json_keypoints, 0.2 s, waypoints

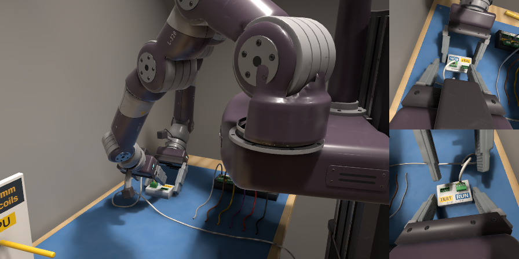R 357 -260 18, 11 72 -69, 99 -15 0, 86. L 381 -223 62, -11 -73 -68, -99 14 0, 70. Base. Camera 87 665 493, 18 -94 -29, -98 -19 2
{"right": {"points": [343.5, -346.6, 100.7, 304.5, -252.3, 18.4, 408.8, -268.3, 18.4]}, "left": {"points": [394.2, -136.5, 143.9, 336.9, -217.0, 62.3, 426.0, -230.0, 62.2]}, "base": [0.0, 0.0, 0.000]}

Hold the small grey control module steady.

{"right": {"points": [343.3, -346.9, 99.6, 304.6, -252.6, 17.2, 408.9, -268.6, 17.5]}, "left": {"points": [392.3, -143.1, 136.7, 335.2, -223.9, 55.2, 424.3, -236.6, 55.2]}, "base": [-0.1, 0.0, 0.000]}
